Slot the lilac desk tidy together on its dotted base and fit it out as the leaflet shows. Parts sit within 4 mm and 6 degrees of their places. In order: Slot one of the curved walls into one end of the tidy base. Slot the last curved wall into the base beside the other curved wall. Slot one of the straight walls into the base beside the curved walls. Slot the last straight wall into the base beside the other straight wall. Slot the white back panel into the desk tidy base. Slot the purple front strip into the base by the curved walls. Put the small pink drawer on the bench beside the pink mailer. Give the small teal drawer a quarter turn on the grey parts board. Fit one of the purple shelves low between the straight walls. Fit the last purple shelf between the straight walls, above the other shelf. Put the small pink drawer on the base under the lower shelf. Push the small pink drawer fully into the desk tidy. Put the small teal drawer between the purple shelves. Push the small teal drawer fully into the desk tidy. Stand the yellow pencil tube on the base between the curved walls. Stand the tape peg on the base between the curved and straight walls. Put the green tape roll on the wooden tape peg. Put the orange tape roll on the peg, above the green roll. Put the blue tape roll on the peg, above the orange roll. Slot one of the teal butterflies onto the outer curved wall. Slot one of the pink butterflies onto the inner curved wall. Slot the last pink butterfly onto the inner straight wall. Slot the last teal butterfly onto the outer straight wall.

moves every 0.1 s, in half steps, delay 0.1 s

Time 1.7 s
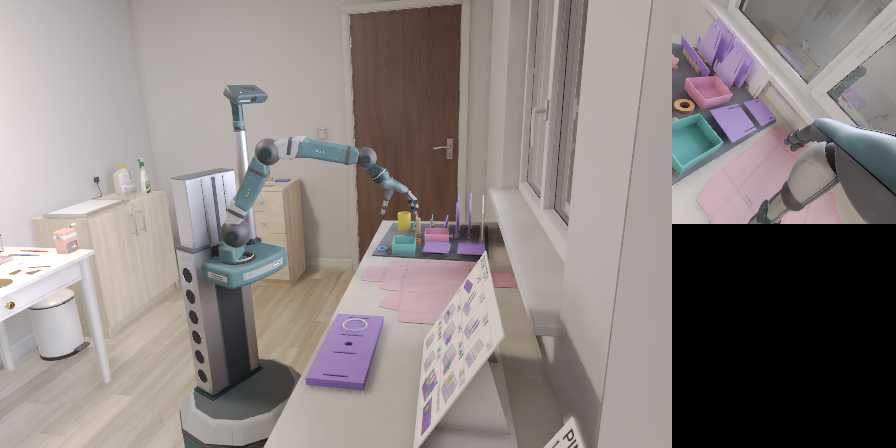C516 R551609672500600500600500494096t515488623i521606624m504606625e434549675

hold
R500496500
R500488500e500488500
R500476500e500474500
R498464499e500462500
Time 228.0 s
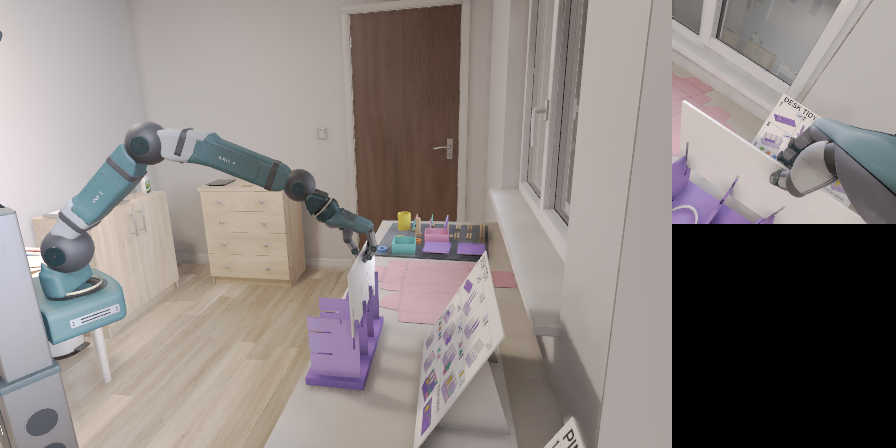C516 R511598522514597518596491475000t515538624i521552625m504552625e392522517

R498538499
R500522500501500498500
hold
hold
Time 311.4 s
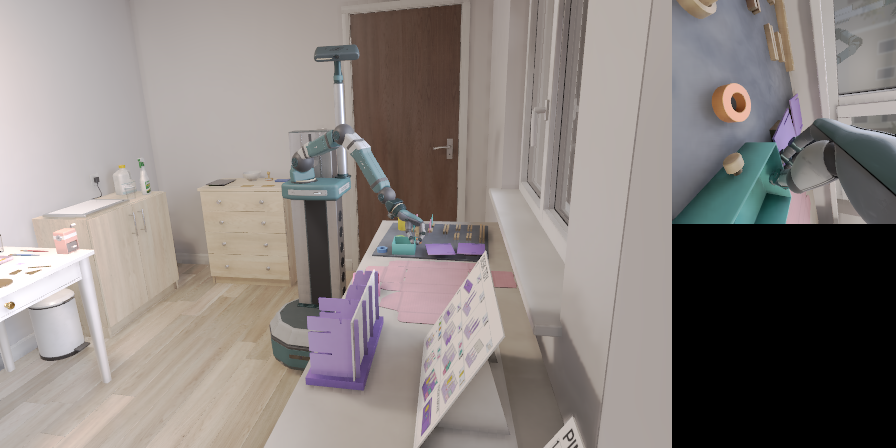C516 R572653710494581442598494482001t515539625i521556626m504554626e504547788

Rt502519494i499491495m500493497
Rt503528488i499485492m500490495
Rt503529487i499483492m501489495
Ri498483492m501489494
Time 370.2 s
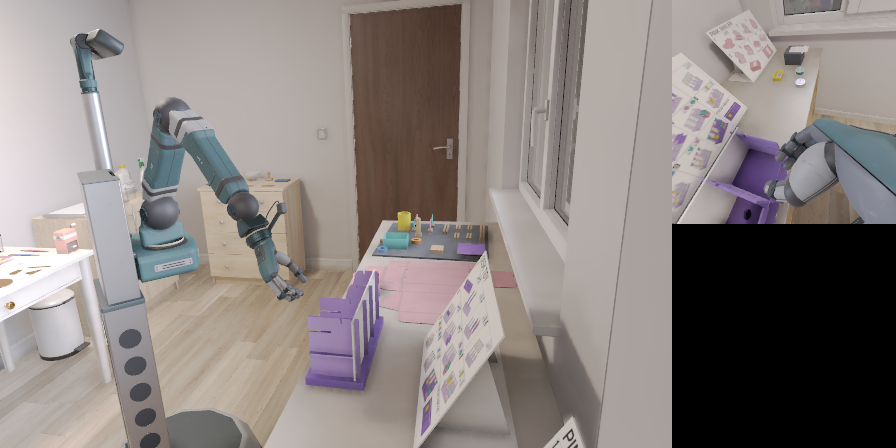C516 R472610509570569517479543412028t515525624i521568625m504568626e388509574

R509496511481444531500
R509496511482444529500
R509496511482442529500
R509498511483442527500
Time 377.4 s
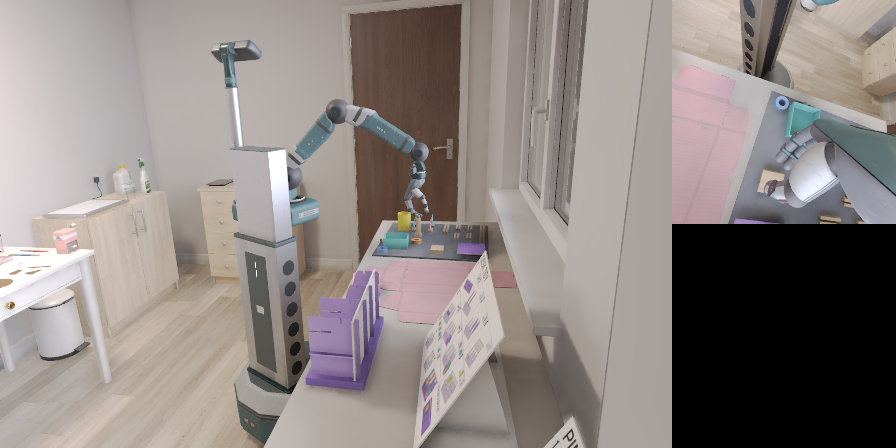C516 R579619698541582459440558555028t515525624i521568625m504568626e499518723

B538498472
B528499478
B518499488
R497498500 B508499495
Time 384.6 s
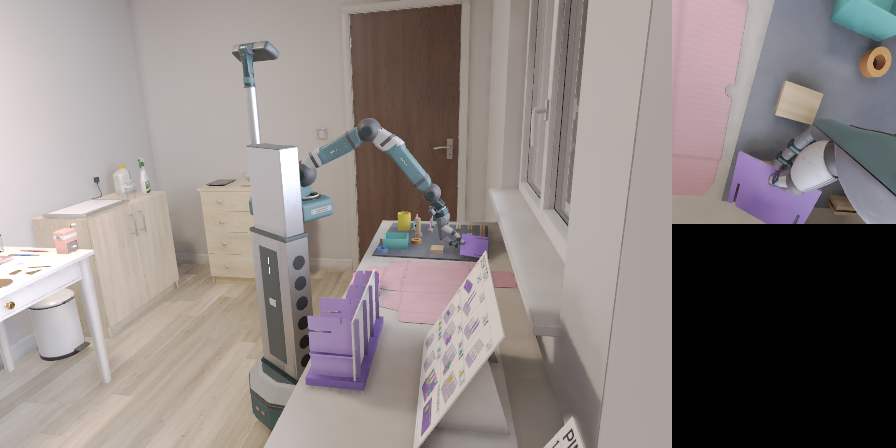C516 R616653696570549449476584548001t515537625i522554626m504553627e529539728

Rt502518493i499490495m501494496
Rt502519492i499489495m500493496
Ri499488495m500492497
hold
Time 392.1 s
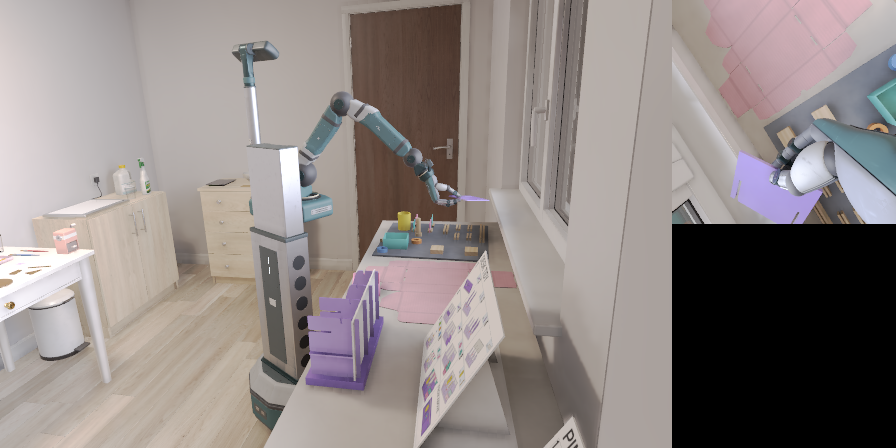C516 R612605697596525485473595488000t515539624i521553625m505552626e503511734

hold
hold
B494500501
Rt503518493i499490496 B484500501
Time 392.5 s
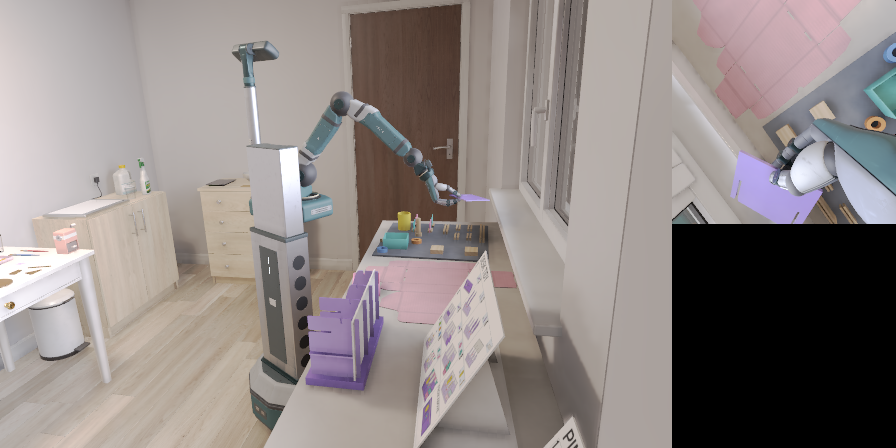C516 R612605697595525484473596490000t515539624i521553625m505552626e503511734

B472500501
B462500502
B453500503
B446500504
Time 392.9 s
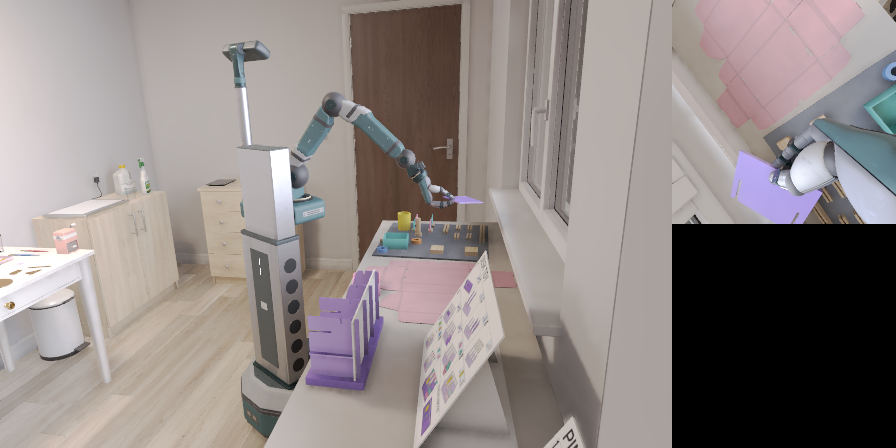C516 R604605690596525484473596490000t516539624i522553625m505552626e495511726

B440500504
B437500504
B435500504
B435500505
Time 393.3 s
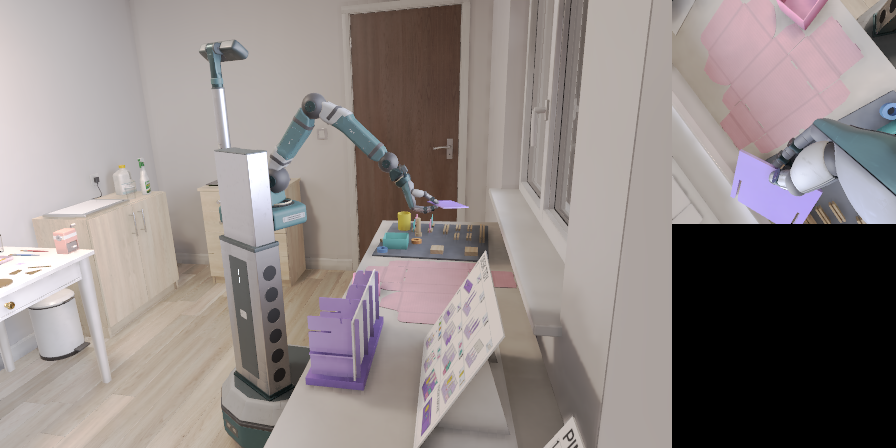C516 R583605672596525485474596489000t516539624i522553625m505552626e476511709

B438500505
B443500504
B450500503
B457500503
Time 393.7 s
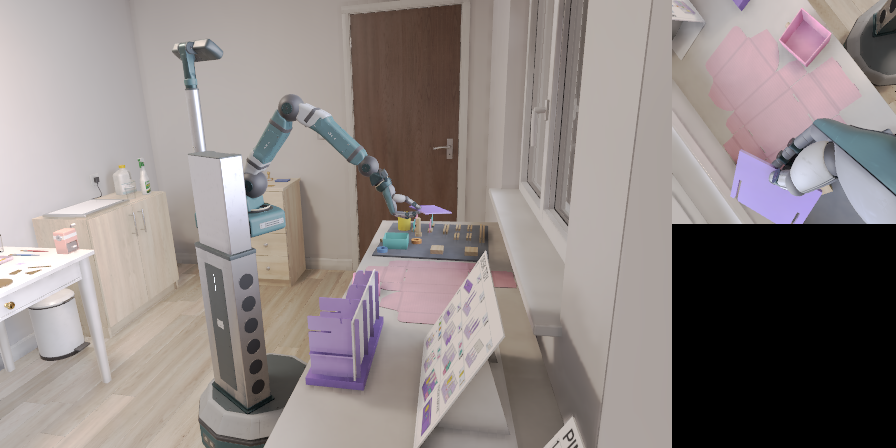C516 R564605656596525486474596489000t516539624i522553625m505552626e457511691

B467500503
B478500502
B490500500
B494500496
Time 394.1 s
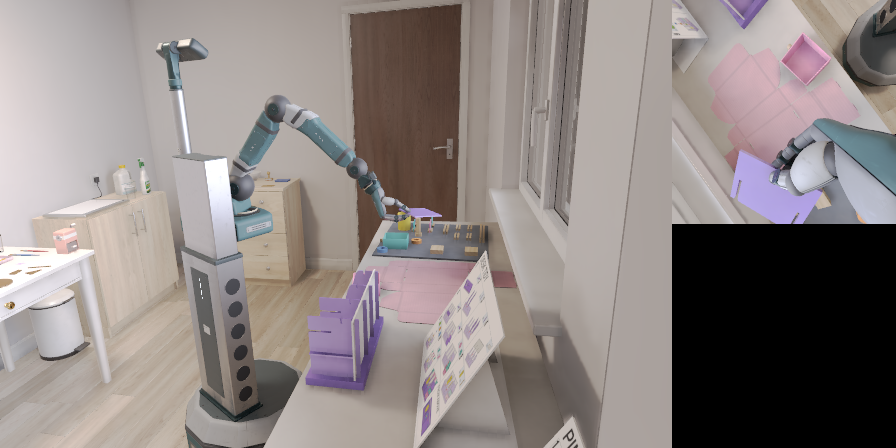C516 R555605648596525487474596489000t516539624i522553625m505552626e446511681

B488500489
B477500480
R495496494 B466501470
B456501462
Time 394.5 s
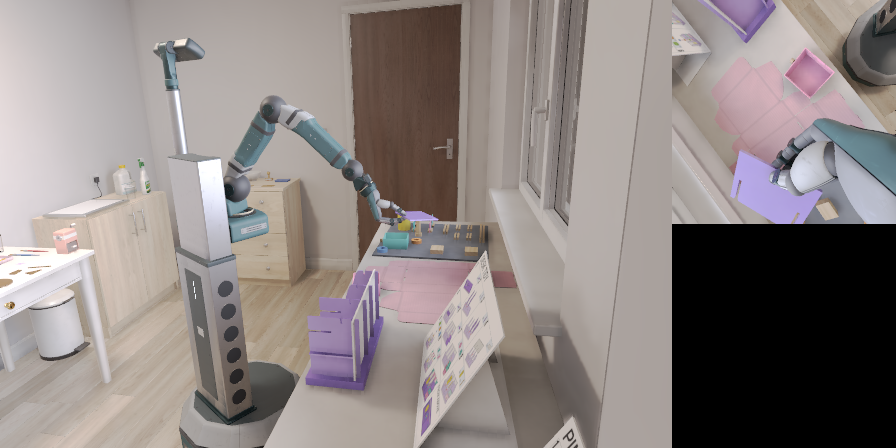C516 R549605636595525483473596490000t516539624i522553625m505552626e442511676

R498500499 B448502456
B442502451
B437503447
B435503445
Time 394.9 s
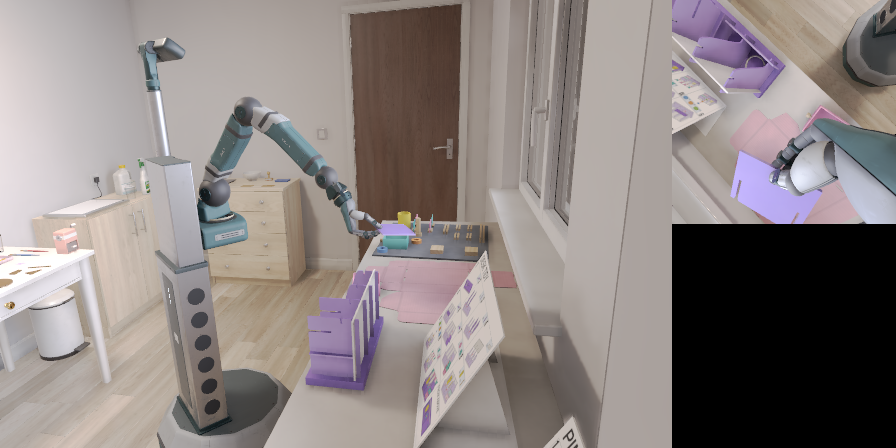C516 R522605599592525470472596494000t516539624i522553625m505552626e423511654

B435503445
B437503446
R500500500 B441503449
R500500500500502500500 B445503454
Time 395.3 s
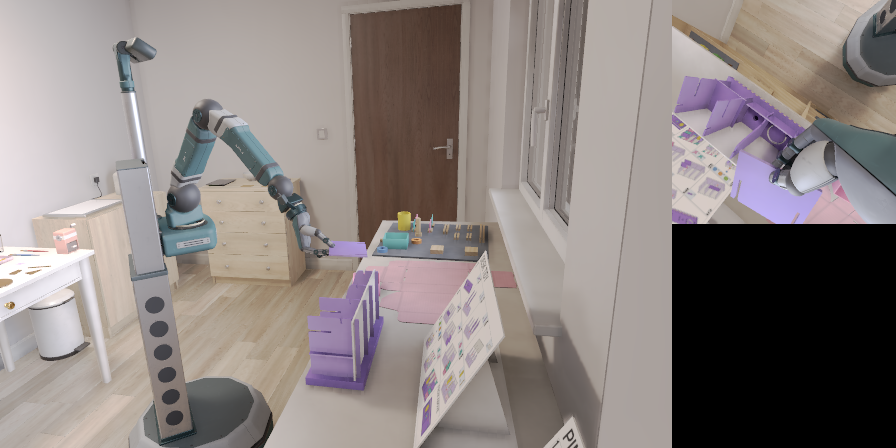C516 R489605564587525456472596498000t516539624i522553625m505552626e396511631

B453502461
B462501469
R505500503 B472501477
B483501486
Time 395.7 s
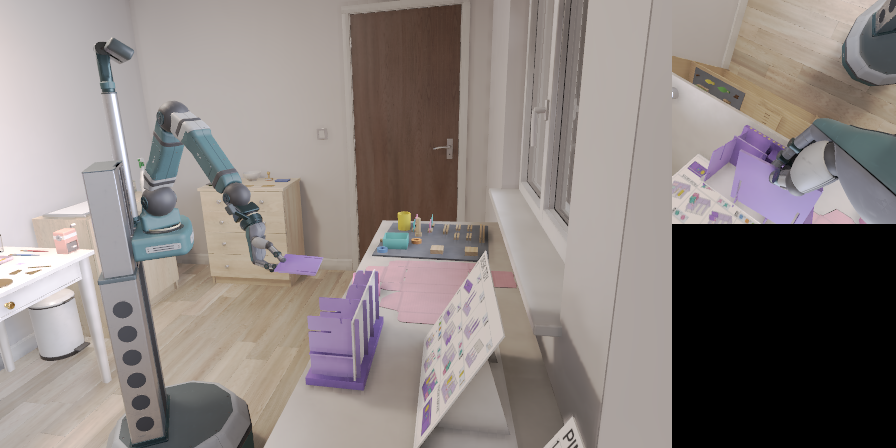C516 R455605537580525445472596502000t516539624i522553625m505552626e374511617

R503500502t501518493
hold
hold
R498500499500500500500
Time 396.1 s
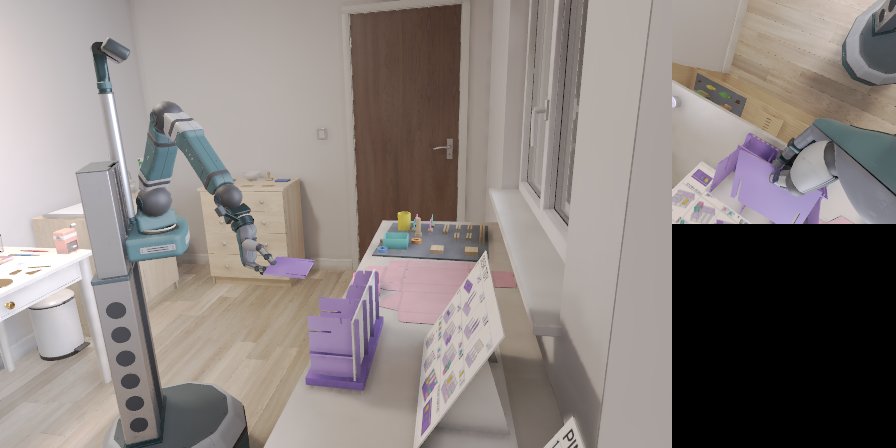C516 R452605535579525444472596502000t516539624i522553625m505552626e369511614

hold
hold
R501504498 B500500500
R497520483500502500500
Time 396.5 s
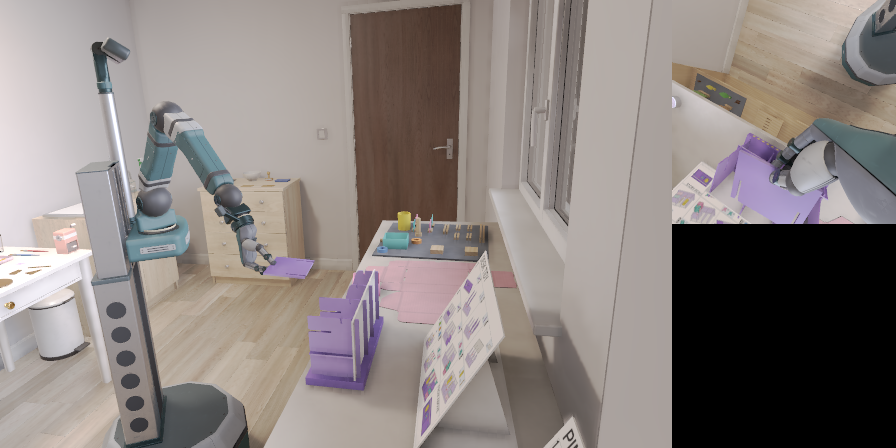C516 R451605535579525444472596502000t516539624i522553625m505552626e369511614

R495540465500506500500
R496560450500508500500
R494572439498508499500
R493578434498508499500
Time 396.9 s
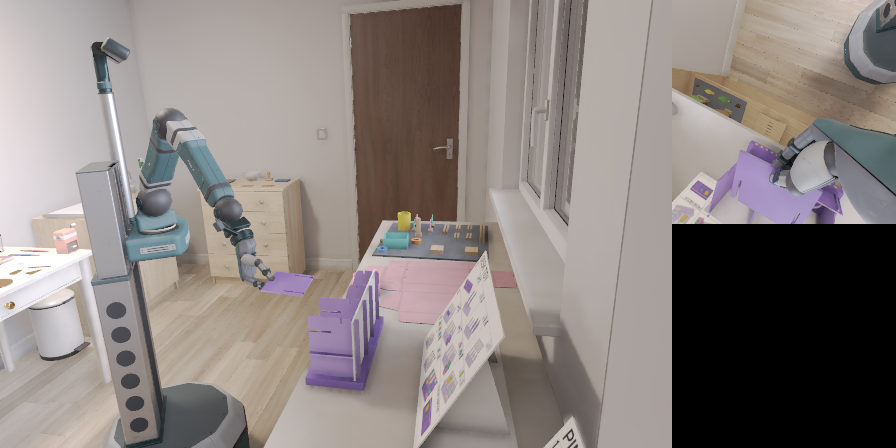C516 R451615526577525441472596504000t516539624i522553625m505552626e373516608

R496574436500508500500
R515550452501506498500
R529526469
R522510486
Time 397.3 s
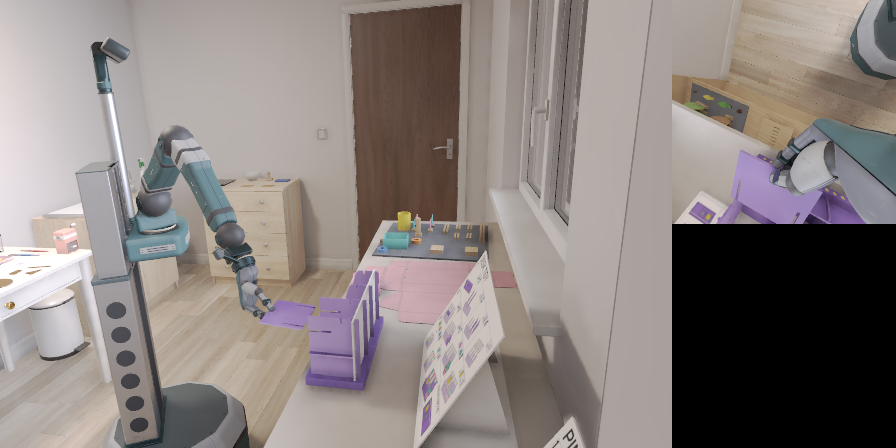C516 R452629514574524437473596505000t516539624i522553625m505552626e379528598

hold
hold
hold
R500500500
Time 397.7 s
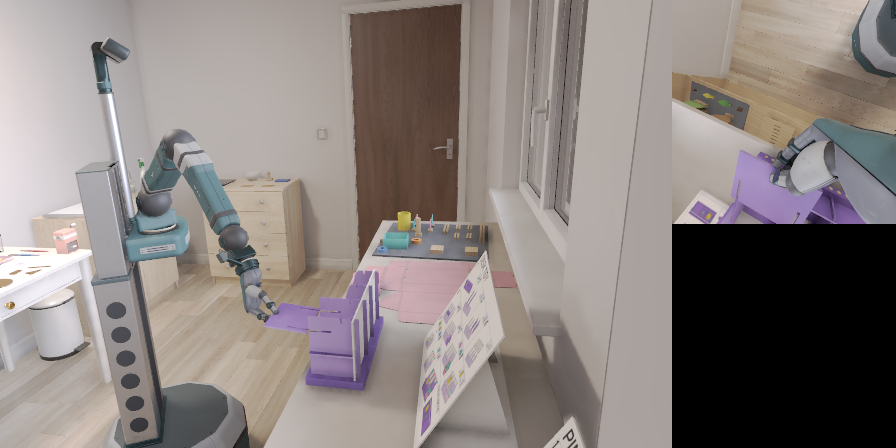C516 R454629513574524437473596505000t516539624i522553625m505552626e381531596

hold
R504500498
R510502497500500497500
R514502498
R514502498500500497500
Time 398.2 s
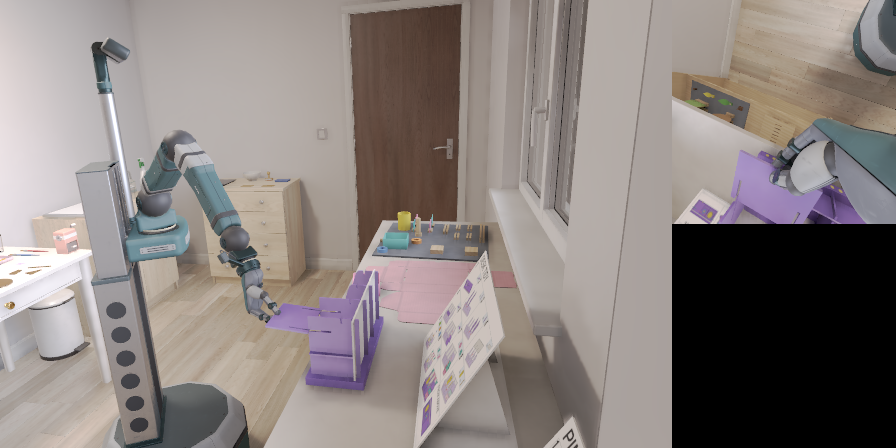C516 R456630513574523437474596505000t516539624i522553625m505552626e381532596

R508502499
R503502500
hold
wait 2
R508498499500500497500
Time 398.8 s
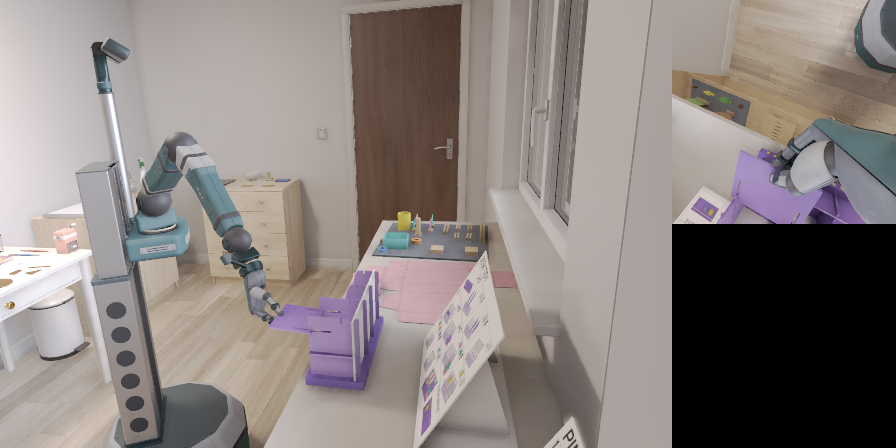C516 R457630512574522437475597505000t516539624i522553625m505552626e382533596

R516498499
R518500498
R520500497
R521502495500500497500
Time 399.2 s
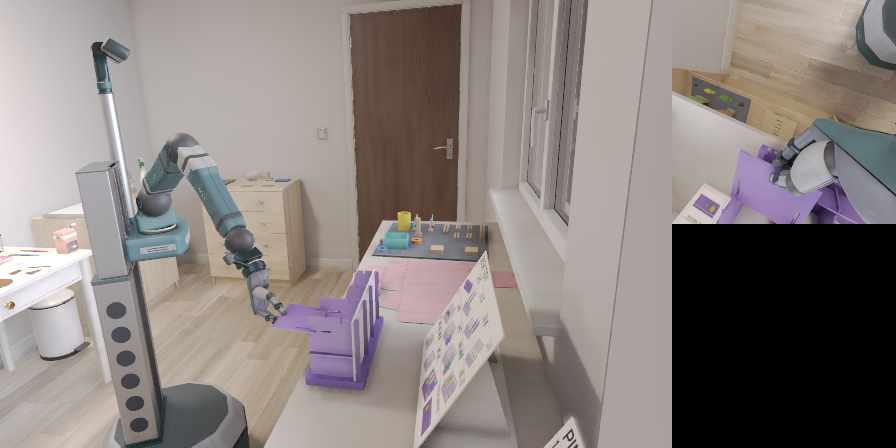C516 R460630512575521437476597505000t516539624i522553625m505552626e383534595

R523502495
R525502496500500497500
R522502496498500496500
R512502496
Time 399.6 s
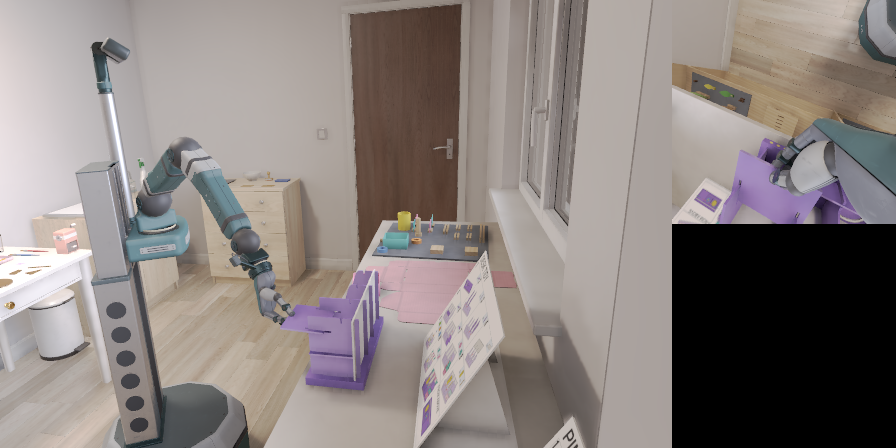C516 R465630510575520437478597505000t516539624i522553625m505552626e386538595

hold
hold
R502500501
R506500499
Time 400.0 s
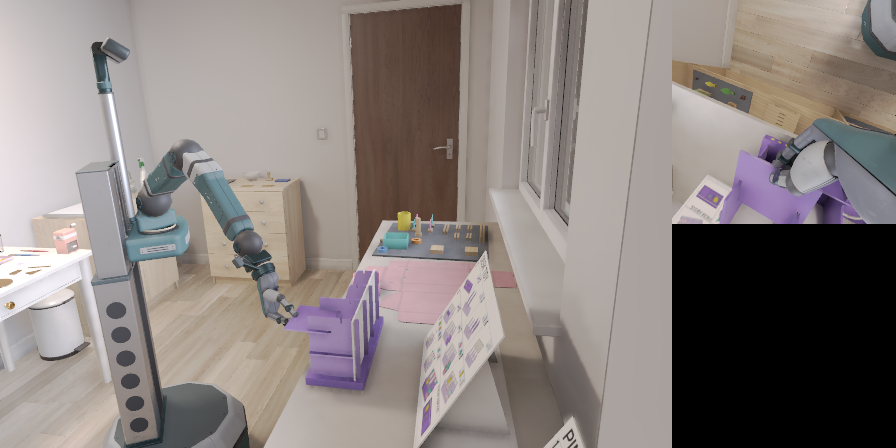C516 R466630510575518437479598504000t516539624i522553625m505552626e386539594

R508500499502500501500
R511500498
R511500498
R511500498500498500500
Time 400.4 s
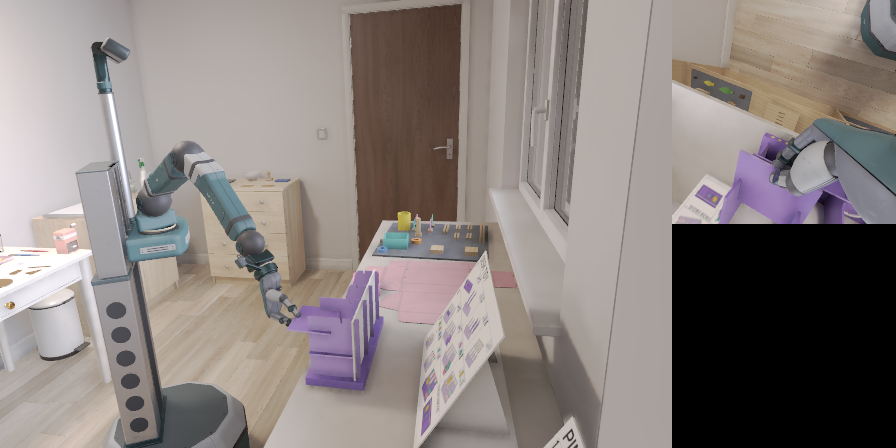C516 R468631510575519437479598505000t516539624i522553625m505552626e387540594

R511498498
hold
hold
hold
R503500500498500499500t501514495i499492497m500494497
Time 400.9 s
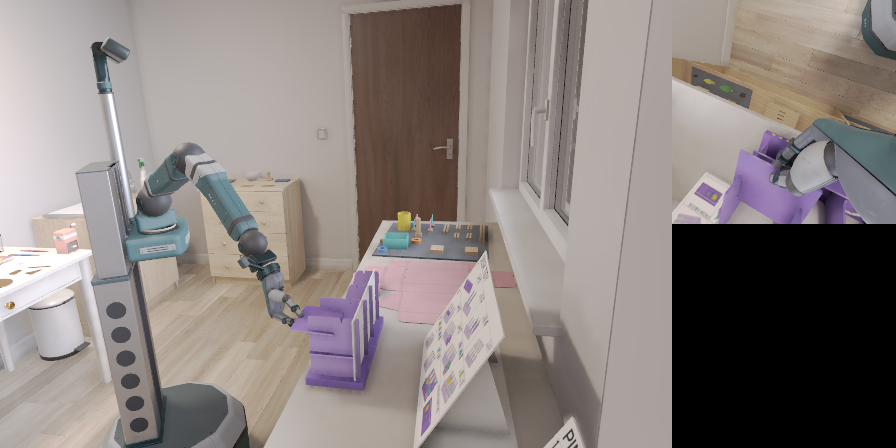C516 R470630509576519438479598504000t516539624i522553625m505552626e388541594

R506502499497500498500t501511497i499494498m499495498
R507504500497500498500t500509497i499495498m499496498
R508502499497498498500t500508498i499496499m500497499
R511500498t500507498
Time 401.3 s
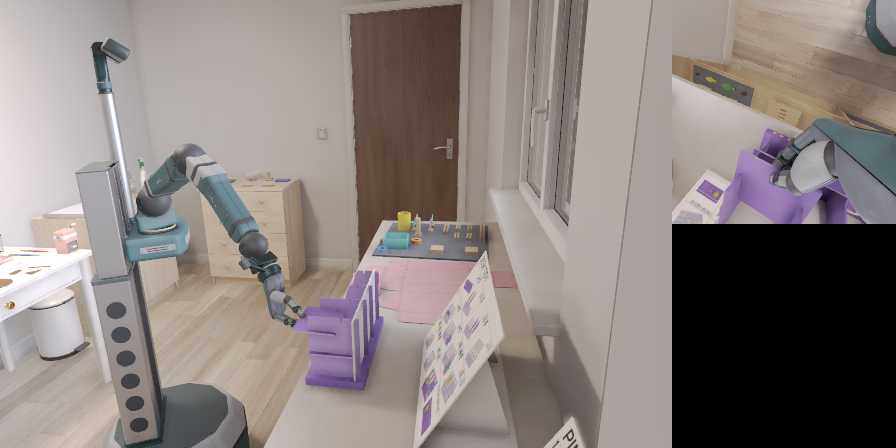C516 R471631509576517438480598503000t515538625i521553625m503552626e388542594

R514500498t501506498i500496499m501498499
R510500500t501505498
Ri500497499
R500500500t500505499i500498499
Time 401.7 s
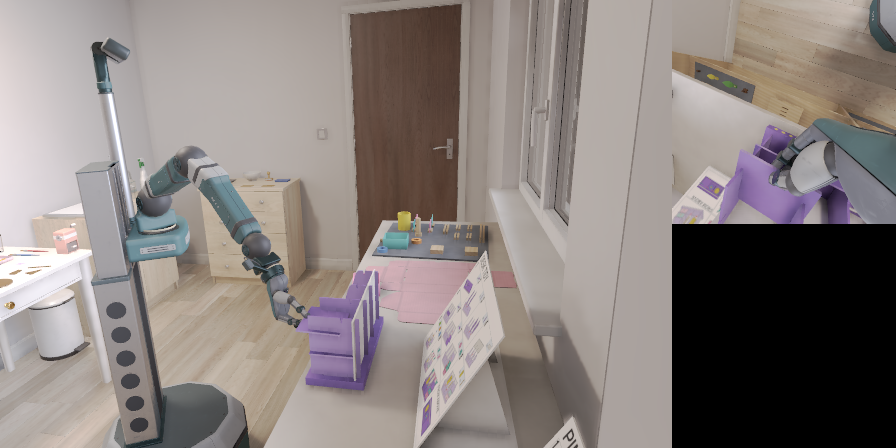C516 R473631508577516438481598502000t516537625i521553626m504552626e389543594

hold
R502500501t500505499
R508500499498500499500
R518500496498498499500
R522502493498498499500
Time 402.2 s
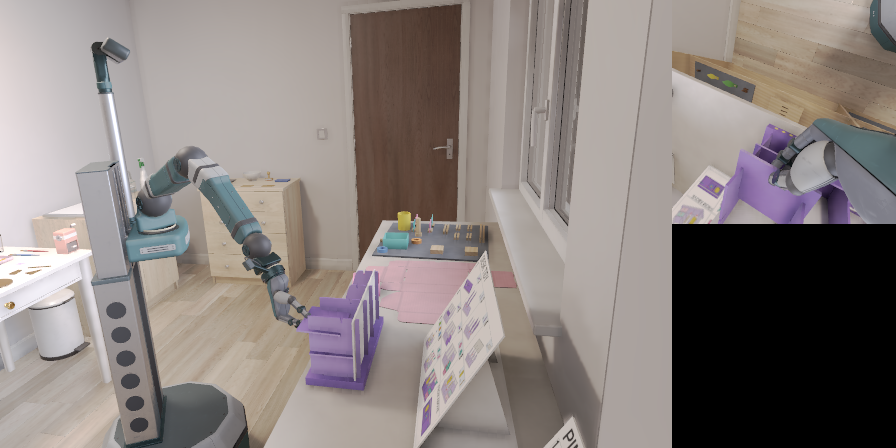C516 R474631508577516438481598502001t516538625i521554626m504552626e390544593

R522500493
R521500495498498496500
R520500497
R514500498
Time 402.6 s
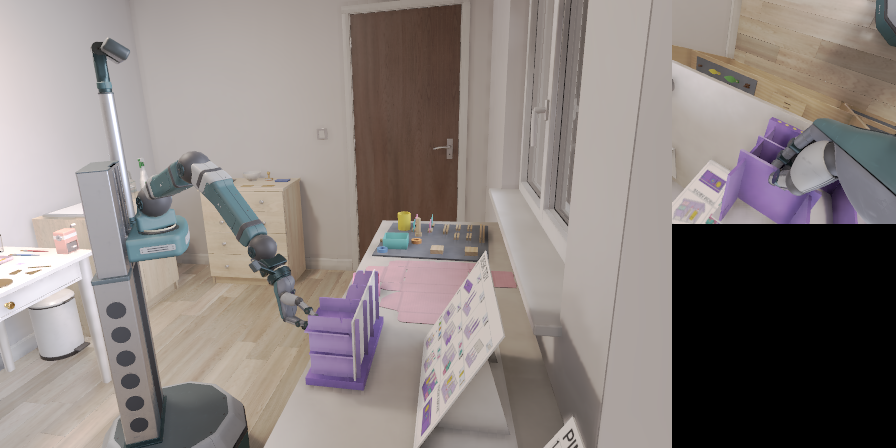C516 R479631507578514439482598500001t516538625i521554626m504552626e392548593

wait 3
Rt500503499i500498499m500499499
Rt500501500i500499500m500499500
Rt500499500i500501500m500501500
Rt500497500i500503500m500503500
